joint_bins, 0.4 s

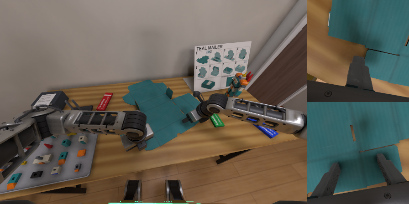R joints 54 56 -80 111 54 -60 30, 434 -201 777, 30 17 -94, 50 -87 0, 70. L joints 56 27 -89 124 53 -98 124, 283 63 795, 7 5 -100, 50 -87 -1, 0. Torso joints 391. Base. Head 0 48. Camera 118 0 1262, 67 0 -74, 0 -100 0

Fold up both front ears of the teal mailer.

127 127 127 126 127 130 128 161 121 128 122 119 117 137 124 0 128 128 128 128 128 128
